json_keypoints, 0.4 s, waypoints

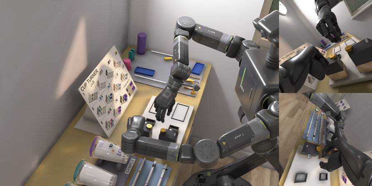R 428 8 968, 1 0 -100, 68 74 0, 39, tips 15 19 124, 23 74 125, 7 74 125, -10 40 66, -21 39 60. L 536 36 918, -16 -53 -84, 18 82 -55, 0, tips 21 -44 80, 17 -48 125, 6 -43 75, -10 -40 67, -22 -39 60. Base. Camera 669 1136 2029, -8 -77 -63, -100 6 6
{"right": {"points": [426.4, 8.5, 1087.6, 407.5, -13.8, 967.5, 447.6, 30.0, 967.7], "thumb": [15.0, 19.4, 124.0], "index": [23.4, 73.9, 125.3], "middle": [6.6, 73.7, 124.7], "ring": [-9.9, 39.9, 65.9], "little": [-21.1, 38.7, 60.0]}, "left": {"points": [555.1, 98.8, 1018.7, 537.6, 43.9, 912.9, 534.0, 27.6, 923.9], "thumb": [21.0, -44.2, 80.4], "index": [17.0, -48.4, 124.7], "middle": [5.9, -43.4, 74.6], "ring": [-9.7, -40.3, 66.5], "little": [-22.4, -38.7, 60.1]}, "base": [0.0, 0.0, 0.000]}

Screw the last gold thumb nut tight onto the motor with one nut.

{"right": {"points": [413.3, -51.1, 1067.6, 402.3, -78.6, 947.6, 426.0, -23.9, 947.6], "thumb": [14.9, 19.6, 124.0], "index": [23.8, 74.5, 125.3], "middle": [6.6, 73.6, 124.7], "ring": [-9.9, 40.0, 66.0], "little": [-20.8, 38.6, 59.9]}, "left": {"points": [553.3, 95.9, 1006.2, 536.3, 43.7, 899.0, 532.8, 27.0, 909.5], "thumb": [21.1, -44.4, 79.9], "index": [16.9, -41.1, 121.8], "middle": [6.2, -43.4, 75.4], "ring": [-9.6, -40.1, 67.1], "little": [-22.8, -38.6, 60.8]}, "base": [-0.1, 0.3, 0.000]}
